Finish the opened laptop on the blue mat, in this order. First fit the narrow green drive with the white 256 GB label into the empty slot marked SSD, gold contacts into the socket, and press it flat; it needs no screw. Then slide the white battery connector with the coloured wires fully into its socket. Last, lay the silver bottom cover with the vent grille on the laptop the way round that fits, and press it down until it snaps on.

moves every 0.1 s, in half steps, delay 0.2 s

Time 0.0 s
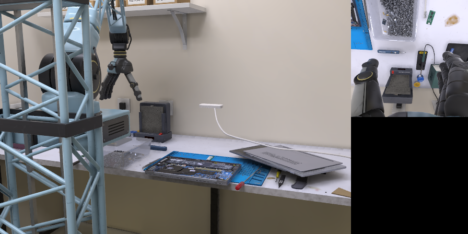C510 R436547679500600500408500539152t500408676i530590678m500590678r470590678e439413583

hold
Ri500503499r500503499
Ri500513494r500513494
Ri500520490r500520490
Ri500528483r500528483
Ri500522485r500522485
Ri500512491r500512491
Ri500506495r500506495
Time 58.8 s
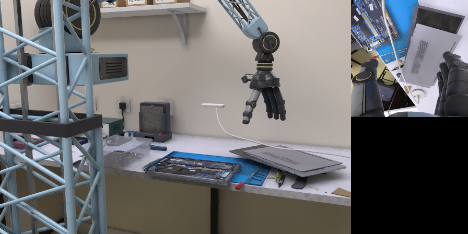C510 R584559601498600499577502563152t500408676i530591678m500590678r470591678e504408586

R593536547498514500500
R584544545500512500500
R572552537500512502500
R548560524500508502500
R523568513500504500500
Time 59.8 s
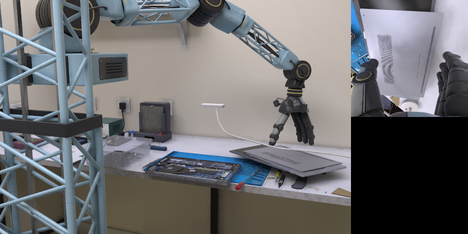C510 R615588615493600496587508548152t500408676i530591678m500590678r470591678e525457588

hold
hold
hold
hold
hold
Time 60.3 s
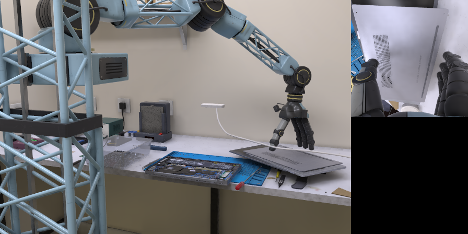C510 R616591615493600496587508548152t500408676i530591678m500590678r470591678e526462587

R500506500
R500514498
R499520496500500502500
R499518496
R500512498
hold
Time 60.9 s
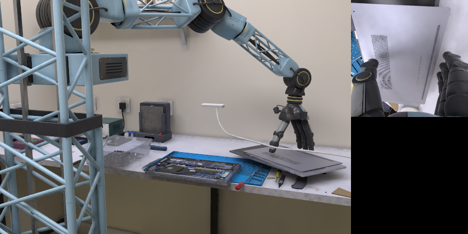C510 R615594614493600496587508548152t500408676i530591678m500590678r470591678e526464587

hold
hold
R498502500
R498504500
R500504500
hold
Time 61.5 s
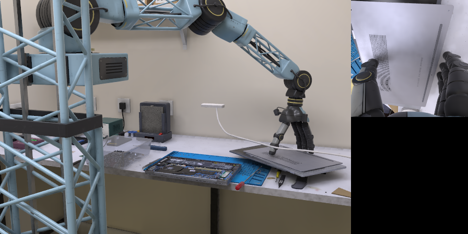C510 R615595614493600496587508548152t500408676i530591678m500590678r470591678e527465586

hold
hold
R500502500
R500504500
R500504500498500500500
hold
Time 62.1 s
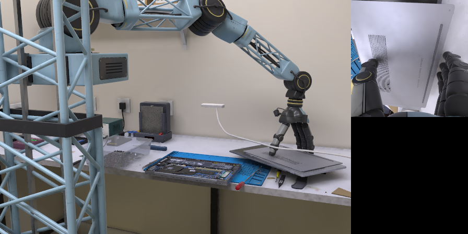C510 R615596614493600496587508548152t500408676i530591678m500590678r470591678e527466586

hold
hold
R498504498
R498506500
hold
hold
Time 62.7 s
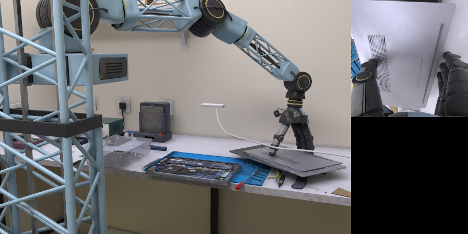C510 R615597614492600496587509548152t500408676i530591678m500590678r470591678e527467586

hold
R497500497
R493500495
R488498494t500500501e489486513
R486496493e491482512
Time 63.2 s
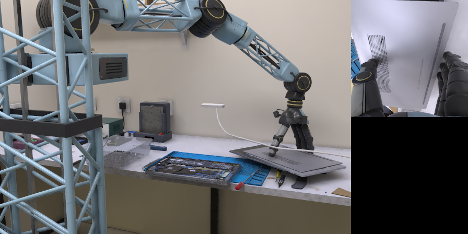C510 R615597614492600495587509548152t500407676i530591678m500590678r470591678e527467586

R486490493
R488484491500500500500
R485482489r500499500
R479484488
R472490486t500500499
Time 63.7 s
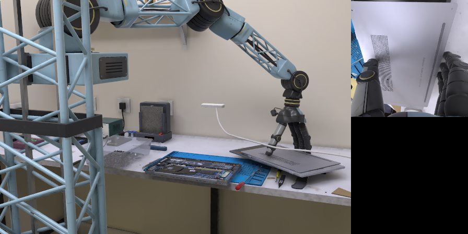C510 R611595612492600496587509549152t500407676i530591678m500591678r470591678e525462588

R465496483
R465500481
R465500481
R471500482
R479500488
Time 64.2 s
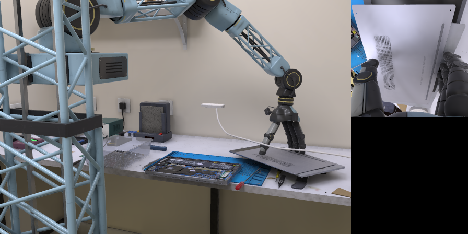C510 R604594608493600496587509549152t500408676i530591678m500591678r470591678e522452590

R488500494
R495500497
hold
hold
R502486502500498500500t500503500i500498500m500498500
R505468503503498497500t500506500i500494500m500495500
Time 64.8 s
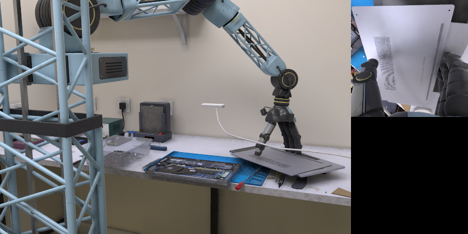C510 R600593605492600496587509549152t500407675i530591678m500591678r470591678e520447591

R507446505505496493500t500509500i500492500m500492500
R509434502506496490500t500510500i500490500m500490500
R508430498508496488500t500510500i500490500m500490500e478430495
R505434485507496486500t500509500i500490500m500490500e478424486
R503444467509498484500t500507500i500490500m500490500e488422472
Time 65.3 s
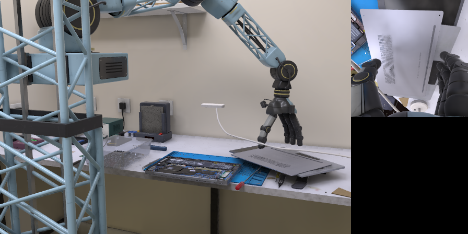C510 R601584606497600499586503551142t500417676i530582678m500582678r470590678e518438590

R501454451511500483500t500505500i500489500m500489500e493420459
R497462443511500485500t500505500i500489500m500489500
R496466439509500486500t500505500i500489500m500489500
R494472438509500484500t500505500i500489500m500489500
R490474439511500483500t500506500i500489500m500489500
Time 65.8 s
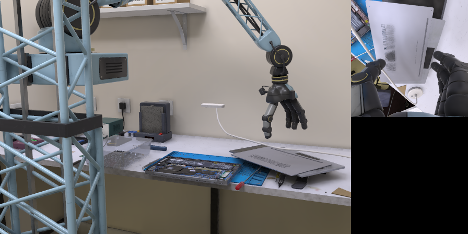C510 R602570597512599507584486552115t500427676i530565678m500565678r470590678e515417581

R486482448509500486500t500506500i500488500m500489500e514446419
R484488458508500488500t500506500i500488500m500489500e517460422
R480494468508500490500t500507500i500488500m500488500e521466413
R481494469508500490500t500507500i500489500m500488500e526472406
R479498472506500492500t500507500i500489500m500488500
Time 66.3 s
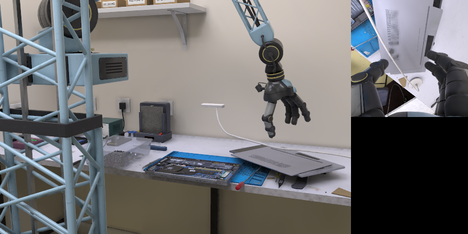C510 R600564583524596515582472551093t500434676i530550678m500550678r470590678e519402561

R479502478506500492500t500507500i500488500m500488500
R480502482506500492500t500507500i500488500m500488500
R481500478506500492500t500508500i500494500m500494500
R475502479506500492500t500508500i500495500m500494500e526508398
R471506482506500490500t500509500i500496500e523514403
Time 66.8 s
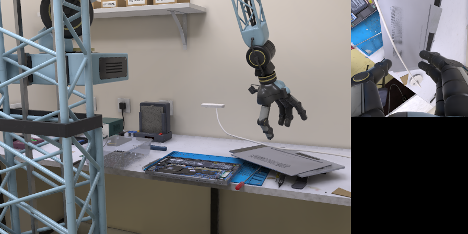C510 R594564576533592520578461548063t500444676i530531678m500531678r470590678e526397535

R469506482506498490500t500510500e520518409
R464510475508498490500t500511500e520522407
R454512469511500487500t500512500e520526407
R448516469513500485500t500512500e522536405
R448518469513500483500t500513500
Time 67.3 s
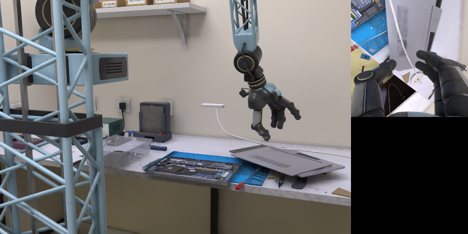C510 R587565571541588525574452547045t500456677i530525678m500525678r470590678e531400511

R455524471511500483500t500504498i500498499m500498499r500497500
R464532475511500483500t500511496i500494498m500494498r500491502
R471538482511500485500t500503500i500501500m500500499r500498500
R478540486509500488500t500503501i500502501m500502501r500497500
R486540491508500488500m500503501r500496499e524580452
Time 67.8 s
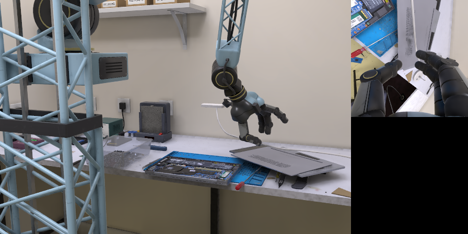C510 R575570563553578533566437541029t500470675i530522677m500523678r470586679e537413489

R491538496508500488500r500492499
R495538497506500490500r500490499
R498536498505500493500r500490499
R500536500505500493500r500490500
R500534498506500492500r500490500
